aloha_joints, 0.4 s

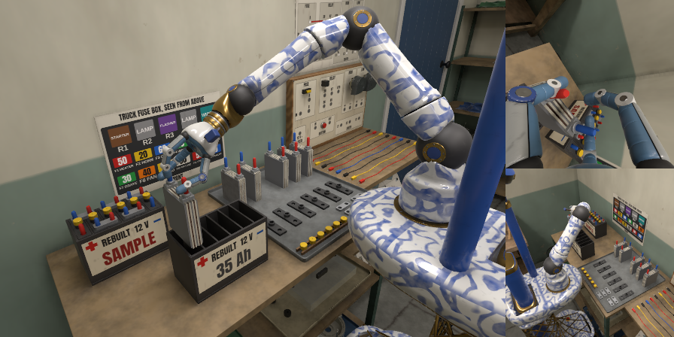R joints -3 39 52 100 52 21 -43, 410 523 351, -3 87 -50, 83 30 47, 51, tips 0 -45 146, -1 -1 135, -48 27 145. Torso joints 593. Base. Camera -193 747 666, 71 -55 -45, -63 -78 -4
[-0.051, 0.688, 0.910, 1.745, 0.904, 0.360, -0.752, 0.36, 0.000, -0.045, 0.146, -0.001, -0.001, 0.135, -0.048, 0.027, 0.145, 0.593, 0.000, 0.000, 0.000]

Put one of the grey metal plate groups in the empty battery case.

[-0.049, 0.708, 0.913, 1.756, 0.901, 0.339, -0.773, 0.25, 0.000, -0.020, 0.140, -0.001, -0.001, 0.135, -0.020, 0.004, 0.141, 0.593, 0.000, 0.000, 0.000]
